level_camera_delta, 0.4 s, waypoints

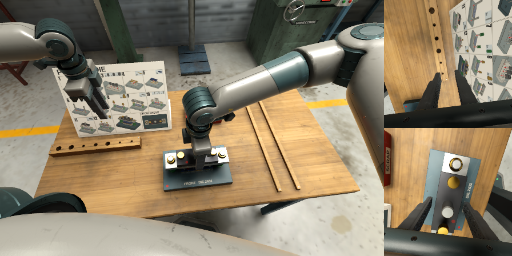R 18 561 260, 0 100 0, 16 0 -99, 76. L -312 481 394, 0 100 0, -12 0 99, 34. Base. Head 12 56. Camera 689, 0 83 56, 100 0 0

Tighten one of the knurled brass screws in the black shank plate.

R488443499500459500500 L500499499500500500500 B500500500
